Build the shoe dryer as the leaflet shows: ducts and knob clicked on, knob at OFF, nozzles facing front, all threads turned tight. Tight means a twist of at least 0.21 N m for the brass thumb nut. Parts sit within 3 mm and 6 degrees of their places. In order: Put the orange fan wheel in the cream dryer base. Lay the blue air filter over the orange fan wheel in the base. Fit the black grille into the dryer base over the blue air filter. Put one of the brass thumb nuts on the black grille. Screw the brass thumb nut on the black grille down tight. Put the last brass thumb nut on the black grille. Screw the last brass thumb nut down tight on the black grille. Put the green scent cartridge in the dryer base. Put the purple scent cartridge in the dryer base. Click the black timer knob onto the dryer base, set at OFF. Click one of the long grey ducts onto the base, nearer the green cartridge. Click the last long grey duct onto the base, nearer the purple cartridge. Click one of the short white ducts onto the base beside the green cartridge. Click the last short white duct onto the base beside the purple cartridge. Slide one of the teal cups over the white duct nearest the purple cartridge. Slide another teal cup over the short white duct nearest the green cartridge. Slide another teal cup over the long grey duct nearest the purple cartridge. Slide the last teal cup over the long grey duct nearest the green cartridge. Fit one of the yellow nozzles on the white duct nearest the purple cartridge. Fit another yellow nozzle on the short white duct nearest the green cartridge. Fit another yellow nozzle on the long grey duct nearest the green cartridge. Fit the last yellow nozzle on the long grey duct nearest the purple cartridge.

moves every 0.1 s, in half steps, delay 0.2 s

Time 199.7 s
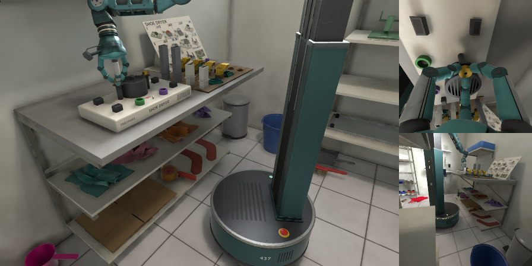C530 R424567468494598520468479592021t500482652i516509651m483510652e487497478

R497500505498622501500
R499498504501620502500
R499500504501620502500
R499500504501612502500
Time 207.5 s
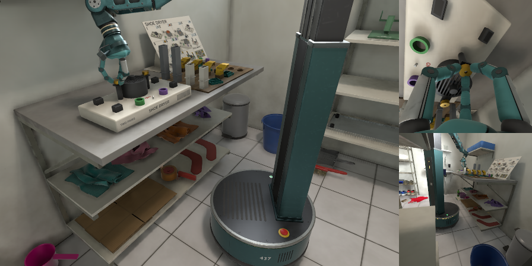C530 R425567468486598515432479570021t500481652i517510652m484509652e485493477

R494500502500618500500
R494500502500620500500
R497502503501620502500
R497502503501620502500
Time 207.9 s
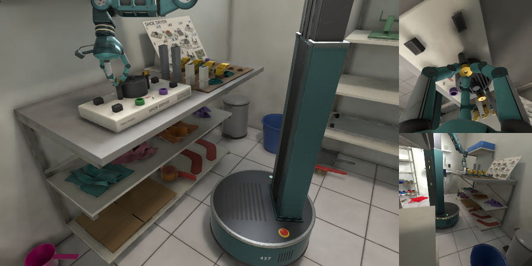C530 R424567468503598521511479597021t500481652i517510652m484509652e490501478

R497500505501618502500
R499500504501592502500
R499502502501546502500
R501500502502512499500
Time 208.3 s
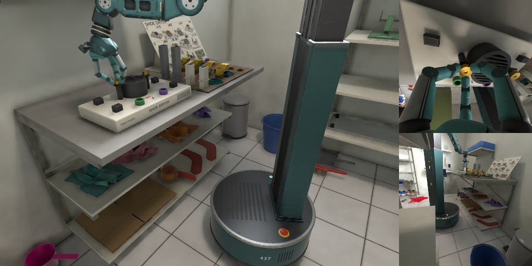C530 R424567468518598511582479553021t500481652i517510652m484509652e494505477

R501500502t500512494i485491492m516490491
Rt500514493i483490490m518489489
Rm518489489
Rt500507497i491495496m509494495
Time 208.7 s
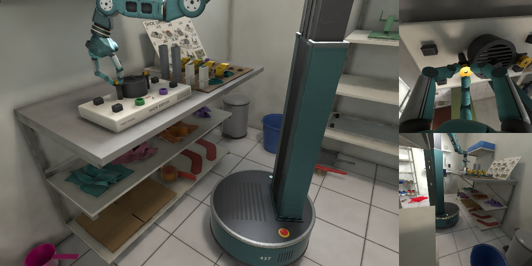C530 R424567468519598507591479535021t500481652i517510652m484509652e495506477

R501498502t500499500i499500500m500500501
Rt500499500i501500500m499500500
Rt500499500i501501500m499500500
R502496499500474500500t500499500i502501500m499501499
R504490499499430498500t500498500i502501500m499501499
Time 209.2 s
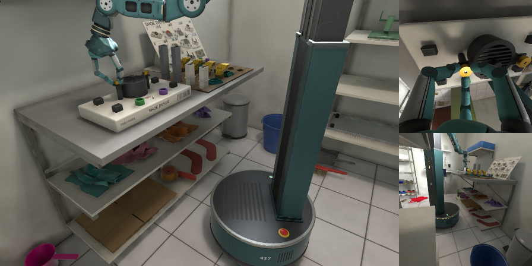C530 R424567468519598508591479535025t500479652i518510652m482510653e495506477

R503490497499398498500t500494500i505503500m494503500
R501494498498386501500t500494500
R501498498498384501500t500496500
R502500499500384500500
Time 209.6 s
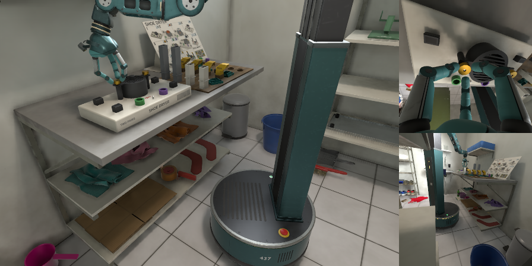C530 R424565468515598516568478570030t500476652i520512652m480512652e493505477

R502498499500384500500
R502500499499386498500
R502498501499386498500
R502500501499386498500
